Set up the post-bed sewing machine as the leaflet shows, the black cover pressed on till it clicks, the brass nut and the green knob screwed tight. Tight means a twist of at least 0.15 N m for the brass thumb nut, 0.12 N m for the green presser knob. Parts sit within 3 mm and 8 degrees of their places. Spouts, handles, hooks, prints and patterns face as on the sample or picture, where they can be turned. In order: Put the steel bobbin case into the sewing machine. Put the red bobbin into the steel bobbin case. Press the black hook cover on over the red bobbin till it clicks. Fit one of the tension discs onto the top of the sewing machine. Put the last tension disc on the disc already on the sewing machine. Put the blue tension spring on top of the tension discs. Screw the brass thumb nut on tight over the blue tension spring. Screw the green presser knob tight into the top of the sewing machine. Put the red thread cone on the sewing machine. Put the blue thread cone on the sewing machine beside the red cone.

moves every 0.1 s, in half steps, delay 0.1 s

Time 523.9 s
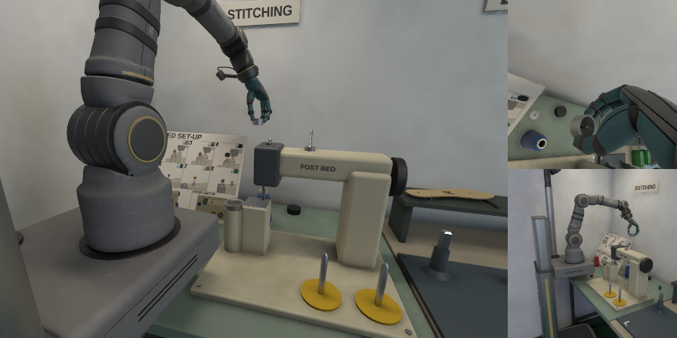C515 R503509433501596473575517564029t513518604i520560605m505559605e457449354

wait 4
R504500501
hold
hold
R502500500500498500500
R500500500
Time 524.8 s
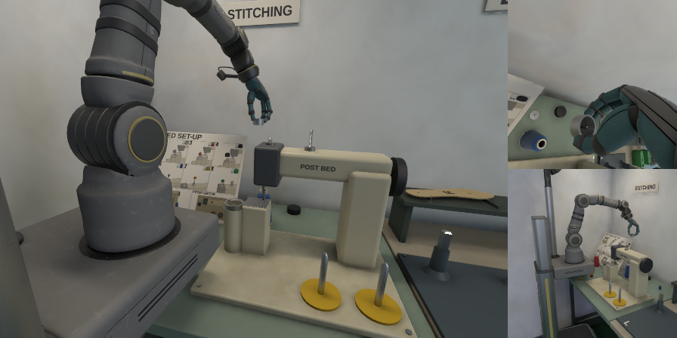C515 R503509433501596473575517564029t513518604i520560605m505559605e457449355

hold
B497499500
B489498500
B477496500
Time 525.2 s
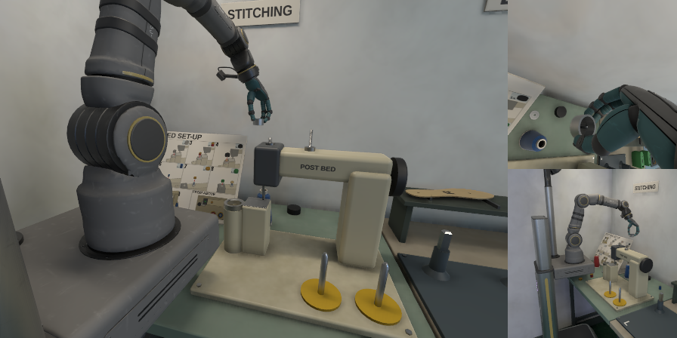C515 R503510433501596473575517564029t513518604i520560605m505559605e457449353

B464493500
B452491500
B443489500
B436488500
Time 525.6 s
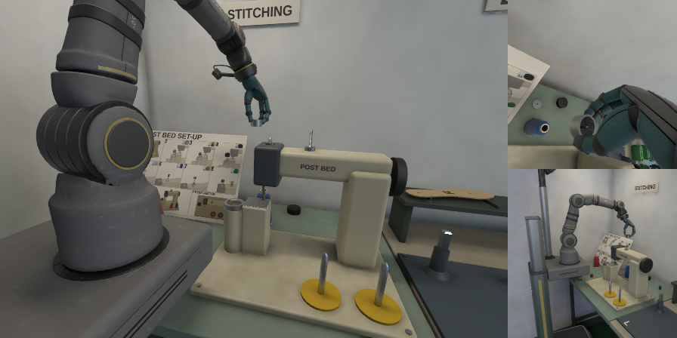C515 R501510418501596473575517564029t513518604i520560605m505559605e454449335

B433487500
B431487500
B433487500
B436487500
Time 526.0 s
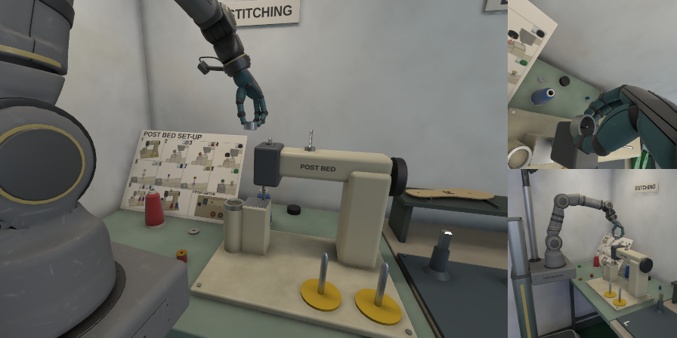C515 R497510390501596473575517564029t513518604i520560605m505559605e450449308

B443489500
B451491500
B462493500
B474495500
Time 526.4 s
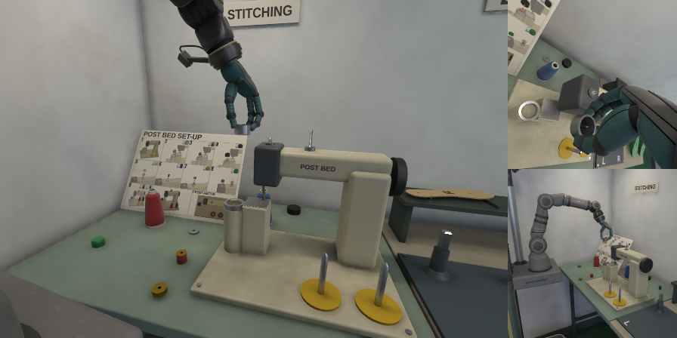C515 R493509368501596473575517564029t513518604i520560605m505559605e447449288

B488498500
hold
hold
hold
